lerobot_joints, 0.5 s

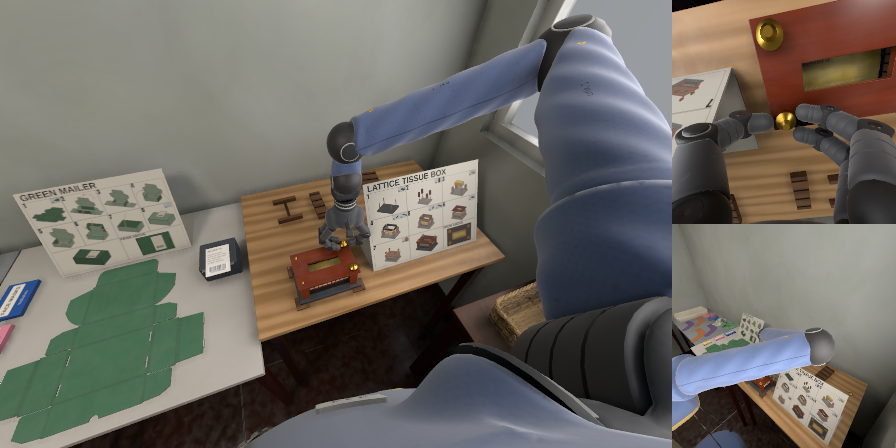R joints 102 44 -118 126 -69 -4 93, 590 -218 929, 0 0 -100, 24 97 0, 24, tips 0 -24 158, 15 23 160, -15 22 161. Torso joints 768. Base. Head -19 48. Camera 131 -33 1582, 63 -22 -75, -33 -94 0
{"j1.pos": 102.2, "j2.pos": 44.0, "j3.pos": -118.2, "j4.pos": 126.0, "j5.pos": -68.9, "j6.pos": -4.4, "j7.pos": 93.1, "grip.pos": 16, "thumb_x.pos": 0.0, "thumb_y.pos": -24.1, "thumb_z.pos": 158.5, "index_x.pos": 15.2, "index_y.pos": 22.7, "index_z.pos": 159.8, "middle_x.pos": -15.2, "middle_y.pos": 22.4, "middle_z.pos": 160.5, "t1.pos": 768.0, "forward.pos": 0.0, "left.pos": 0.0, "turn_left.pos": 0.0, "pan.pos": -19.3, "tilt.pos": 47.9}

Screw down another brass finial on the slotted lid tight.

{"j1.pos": 102.6, "j2.pos": 43.5, "j3.pos": -118.8, "j4.pos": 125.6, "j5.pos": -68.5, "j6.pos": -3.8, "j7.pos": 40.8, "grip.pos": 16, "thumb_x.pos": 0.0, "thumb_y.pos": -24.0, "thumb_z.pos": 158.5, "index_x.pos": 15.2, "index_y.pos": 22.8, "index_z.pos": 159.7, "middle_x.pos": -15.2, "middle_y.pos": 23.3, "middle_z.pos": 160.4, "t1.pos": 768.1, "forward.pos": 0.0, "left.pos": 0.0, "turn_left.pos": 0.0, "pan.pos": -19.3, "tilt.pos": 47.9}
